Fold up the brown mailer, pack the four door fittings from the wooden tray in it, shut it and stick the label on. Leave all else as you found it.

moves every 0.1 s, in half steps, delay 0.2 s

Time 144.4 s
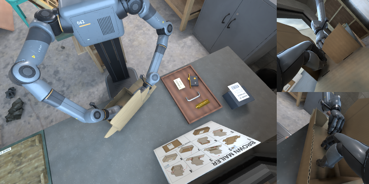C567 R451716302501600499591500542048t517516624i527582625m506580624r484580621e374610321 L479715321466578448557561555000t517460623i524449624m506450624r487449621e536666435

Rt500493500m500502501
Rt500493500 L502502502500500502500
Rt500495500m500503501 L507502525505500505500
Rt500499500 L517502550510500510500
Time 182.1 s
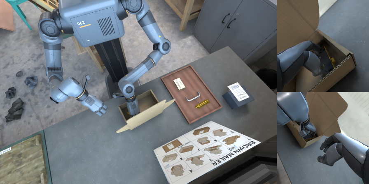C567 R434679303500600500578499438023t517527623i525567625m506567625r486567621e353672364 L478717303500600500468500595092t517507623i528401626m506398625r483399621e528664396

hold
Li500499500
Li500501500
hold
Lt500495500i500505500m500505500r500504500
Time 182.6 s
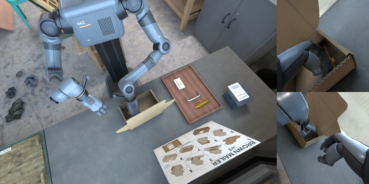C567 R434679303500600500578499438023t517527623i525567625m506567625r486567621e353672364 L478717303500600500468500595096t517509623i529397624m506397625r482397621e528664396

L503498495t500493502i500503501m500502500r500505500
L504498491t500481503i499509502m500505500
L504498491t500499500i500501500m500501500
L505498493t500488501i500507501m500504500r500504500
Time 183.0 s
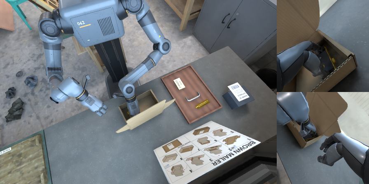C567 R434679303500600500578499438023t517527623i525567625m506567625r486567621e353672364 L478717302500600500468500595088t517504624i528401625m506400625r483401621e528664396

Lt501479500i499512501m500507500
Lt501475500i499513501m500507500
Lt501482500i499512501r500503500
Lt502488500i500508500m500505500
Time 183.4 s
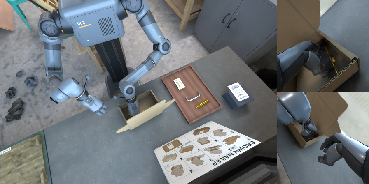C567 R434679303500600500578499438023t517527623i525567625m506567625r486567621e353672364 L479717301500600500468500595076t516496625i528405626m506404624r483405621e528664396

L498486502t502495500i500505500m500502500r500502500
L499466504t502498500i500503500m500501500
L498432502t501500500i500501500
L498392502t500501500i500500501m500499500r500499500e517472482
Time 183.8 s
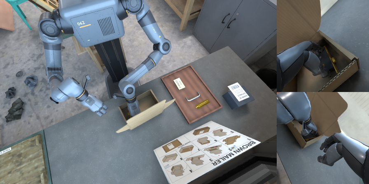C567 R434679303500600500578499438023t517527623i525567625m506567625r486567621e353672364 L479715301500600500468500595076t517497625i528405625m506404624r483406621e528664396

L502386508t499501500i500499500e521468481
L506412519t499502500r500496500
L533444538t500505499i500498499m500499500
L569464563t500505499
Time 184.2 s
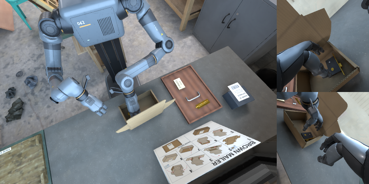C567 R434679303500600500578499438023t517527623i525567625m506567625r486567621e353671365 L479694303500600499468501595079t517499625i528405626m506403624r483406621e532659393

L596476576e569474594
L606486574502498500500e567462602
L605492564502496500500e556456603
L602496556500494500500e545450599
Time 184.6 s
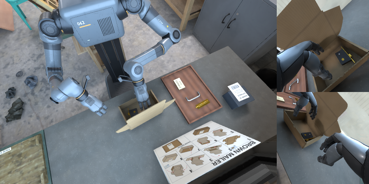C567 R434679303500600500578499438023t517527623i525567625m506567625r486567621e353672365 L495686316500600499467501595085t517504624i528403625m506403624r483403621e543655406

L601496552500494500500e536442595
L601496552502492500500e530434592
L603498552502492500500e523424587
L601500552500494500500
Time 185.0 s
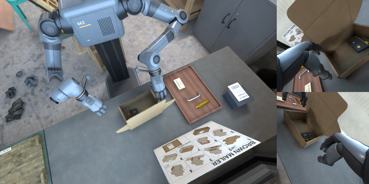C567 R434679303501600500578499438023t517527623i525567625m506567625r486567621e353672365 L518685329500600500463500593085t517504624i528403625m506403624r483403621e553644429

L600502557500492498500
L598506565500486498500
L591514571500484500500
L583524574502484500500
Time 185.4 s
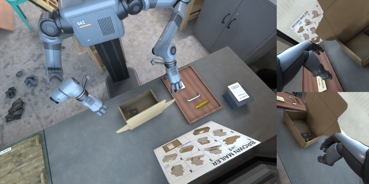C567 R434679303500600500578499438023t517527623i525567625m506567625r486567621e353672365 L540685341500600500458500591085t517504624i528403625m506403624r483403621e556626448

L578544561502486498500
L570568532
L549564510
L523532501502498500500
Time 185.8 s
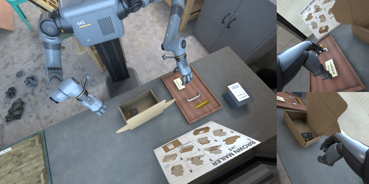C567 R434679303501600500578499438023t517527623i525567625m506567625r486567621e353672365 L558693355500600500449500586085t517504624i528403625m506403624r483403621e552620463

L504508501
hold
hold
hold
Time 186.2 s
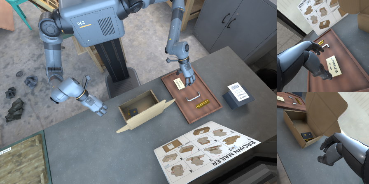C567 R434679303500600500578499438023t517527623i525567625m506567625r486567621e353672365 L562699355500600500448500585085t517504624i528403625m506403624r483403621e551624463

hold
hold
L500500498
hold
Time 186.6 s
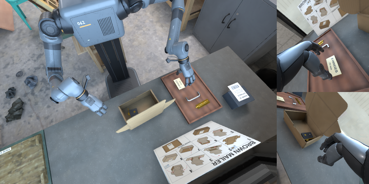C567 R434679303500600500578499438023t517527623i525567625m506567625r486567621e353672365 L562699355500600500448500585085t517504624i528403625m506403624r483403621e551624463

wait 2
Lm500501500
Lt500502500i500497500m500512499r501507500
Lt500505499i500495500m500538485r503533492
Lt500507498i500493499m500550462r504553470
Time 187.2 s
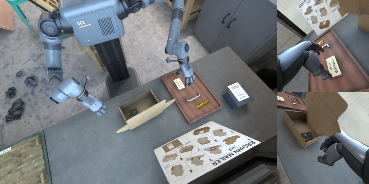C567 R434679303500600500578499438023t517527623i525567625m506567625r486567621e353672365 L562699355500600500448500585085t517504624i528403625m506403624r483403621e551624463

Lt500507498m500538455r503547452
Li500497499m500517470r501525457
hold
Lm500501494r500501492
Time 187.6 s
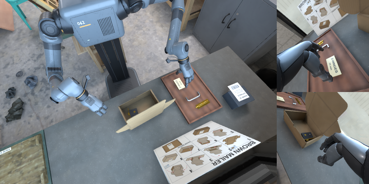C567 R434679303500600500578499438023t517527623i525567625m506567625r486567621e353672365 L562699355500600500448500585070t517510622i529396624m506452591r487454594e551624463

Lr500500495
hold
hold
hold
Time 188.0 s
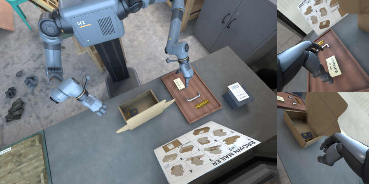C567 R434679303500600500578499438023t517527623i525567625m506567625r486567621e353672365 L562699355500600500448500585071t516513622i529395624m506456576r487460569e551624463

hold
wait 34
L498536502500504500500
L497572505500508500500
L498570502498506500500
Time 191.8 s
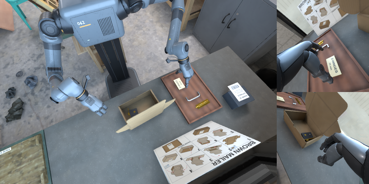C567 R434679303500600500578499438023t517527623i525567625m506567625r486567621e353672365 L562700355500600500448500586071t516513622i529395623m506456575r487460567e551624463

L500552500
L498536500
L498522500
L498512500
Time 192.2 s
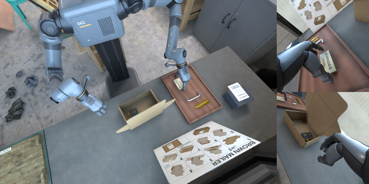C567 R435679303500600500578499438023t517527623i525567625m506567625r486567621e353672365 L562714356500600500451500587071t516513622i529395623m506456575r487460567e549634462

hold
hold
Lt500490502i499508501
Lt500488502i499510501
Li499509501
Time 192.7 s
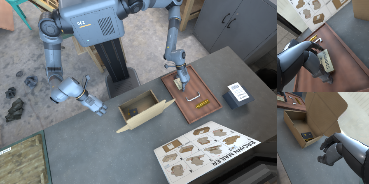C567 R434679303500600500578499438023t517527623i525567625m506567625r486567621e353672365 L562716356500600500451500587071t516513622i529395623m506456575r487460567e548637462

Lt500493501i499507501
Lt500499500i499507500
Lt501497501i500504501
Lt501492501i500507501m500500498r500500498
Lt501487501i500510501m500500497r500500497
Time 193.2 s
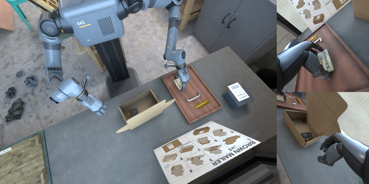C567 R434679303500600500578499438023t517527623i525567625m506567625r486567621e353672365 L562716356500600500451500587057t516503623i528405625m506456575r487460567e548636462

hold
L502502500m500500497r500500497
Li499510501m500500497r500500497
Lm500500497
Lm500500497r500500497
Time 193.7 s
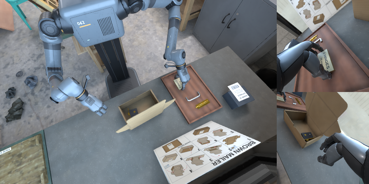C567 R434679303500600500578499438023t517527623i525567625m506567625r486567621e353672365 L562716356500600500451500587055t516502623i528406625m506456572r487460564e548636462

L502500500
L502492500m500500497r500500497
L502476500
L500442500m500500497r500499498
